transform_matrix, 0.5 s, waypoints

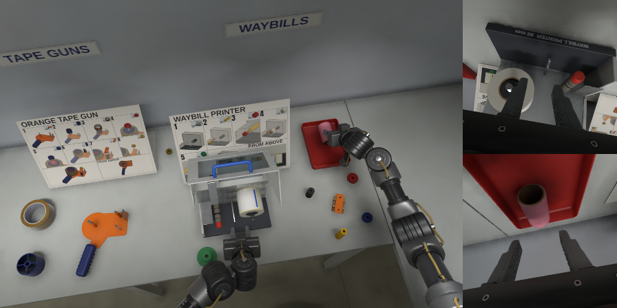R 750 -460 117, 65 -17 -74, 25 97 0, 56. L 548 20 121, 68 -25 -69, 33 95 -2, 36. Camera 300 134 1293, 40 -16 -90, -40 -92 -2
right matrix: -0.718 0.249 0.650 0.750 0.185 0.969 -0.167 -0.460 -0.671 0.000 -0.742 0.117; gripper: 0.056
left matrix: -0.654 0.325 0.683 0.548 0.211 0.945 -0.248 0.020 -0.727 -0.018 -0.687 0.121; gripper: 0.036

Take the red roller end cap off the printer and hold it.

right matrix: -0.719 0.249 0.649 0.751 0.184 0.969 -0.167 -0.460 -0.670 -0.001 -0.742 0.117
left matrix: -0.644 0.261 0.719 0.570 0.174 0.965 -0.194 0.082 -0.745 0.001 -0.667 0.093
